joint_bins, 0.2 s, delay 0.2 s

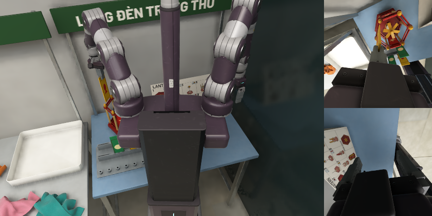R joints 32 12 18 138 1 12 35, 260 -310 379, 0 0 -100, -93 -38 0, 94. L joints 32 40 12 88 0 41 -47, 442 429 374, -1 0 -100, -26 -96 1, 3. Torso joints 962. Base. Camera -637 -10 1140, 72 6 -69, 4 -100 -5

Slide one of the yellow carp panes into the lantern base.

128 128 128 128 128 128 128 255 128 129 129 128 128 126 128 0 128 128 128 128
